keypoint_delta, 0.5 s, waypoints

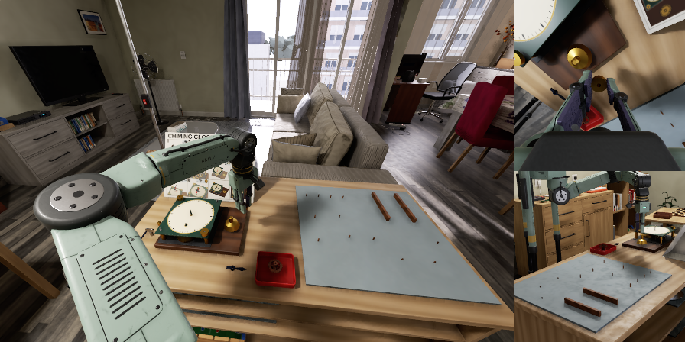R -43 479 500, 1 100 0, 70 0 72, 24. Base. Camera 605, 0 56 83, 100 0 0

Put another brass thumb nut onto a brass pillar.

R412468554542499500458500501 B500500500
